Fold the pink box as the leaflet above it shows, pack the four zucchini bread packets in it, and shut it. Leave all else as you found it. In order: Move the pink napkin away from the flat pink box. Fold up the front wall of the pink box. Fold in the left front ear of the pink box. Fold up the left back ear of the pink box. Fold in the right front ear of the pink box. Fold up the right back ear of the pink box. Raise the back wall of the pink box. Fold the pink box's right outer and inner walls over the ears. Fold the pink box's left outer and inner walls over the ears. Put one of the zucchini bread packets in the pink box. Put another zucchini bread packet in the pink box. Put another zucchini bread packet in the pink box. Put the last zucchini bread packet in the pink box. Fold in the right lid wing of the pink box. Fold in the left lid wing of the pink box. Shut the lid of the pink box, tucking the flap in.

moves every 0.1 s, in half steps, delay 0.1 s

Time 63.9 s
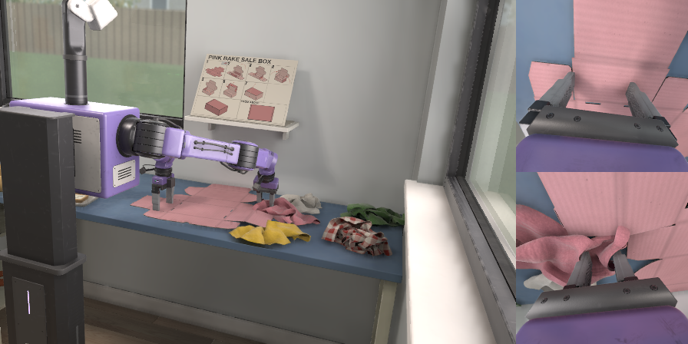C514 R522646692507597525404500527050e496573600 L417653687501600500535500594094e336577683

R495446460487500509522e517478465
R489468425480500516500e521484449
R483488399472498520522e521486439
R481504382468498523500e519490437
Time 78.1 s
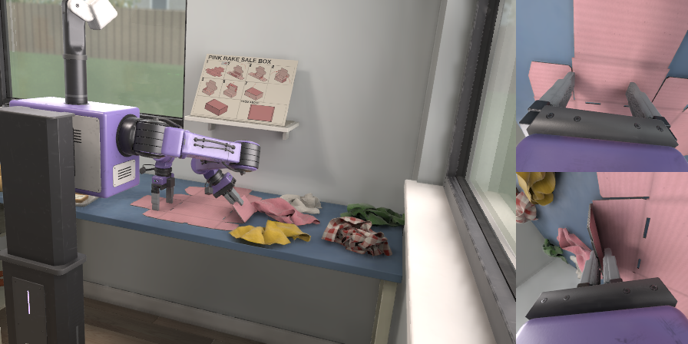C514 R495640670568573506428565522008e497574597 L417653688501600500536500593094e336577683

R487516509
R489518510501500502511
R490516508
R492514508500500500506
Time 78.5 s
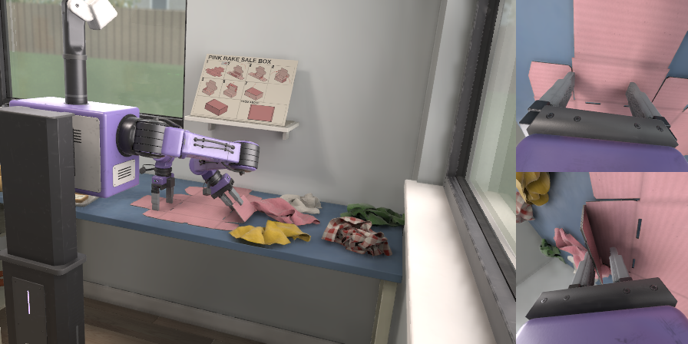C514 R493642670567574506427565522030e496575598 L417653688501600500536500593094e336577683

hold
hold
R501508506500500502500
R501506504
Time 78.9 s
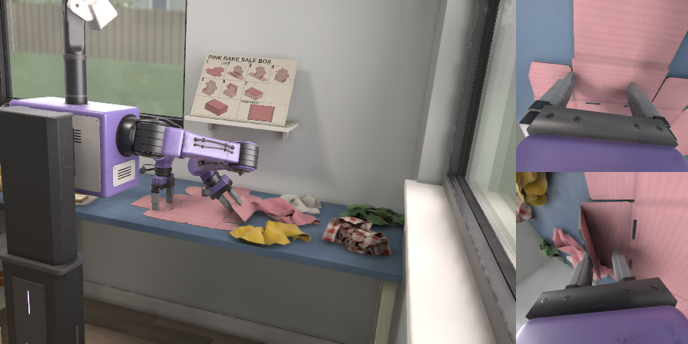C514 R492643671567574506427565522036e496575599 L417653688501600500536500593094e336577683

hold
hold
hold
hold
hold
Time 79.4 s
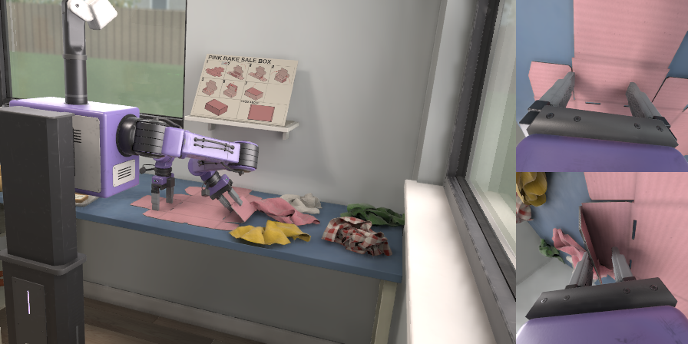C514 R492643671567574506427565522036e496575599 L417653688501600500536500593094e336577683

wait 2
R501508506500502508500
R499510506500502516500
R494512507501506529500
R492514508501506537500e510498478
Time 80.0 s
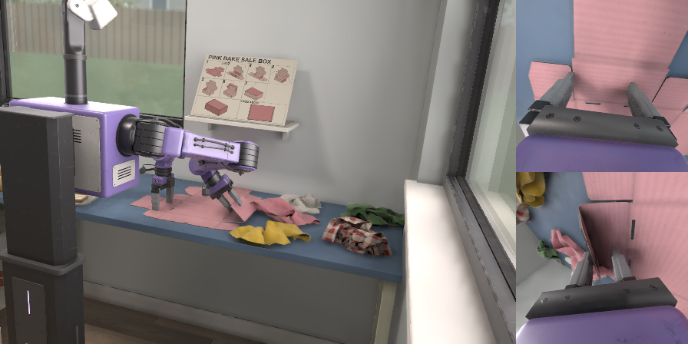C514 R492643671563577506424561523036e496575598 L417653688501600500536500593094e336577683

R487516509502508544500e510498476
R487518509501508548500e510498474
R486518509500508549500e508502477
R486520509498506549500e507500479
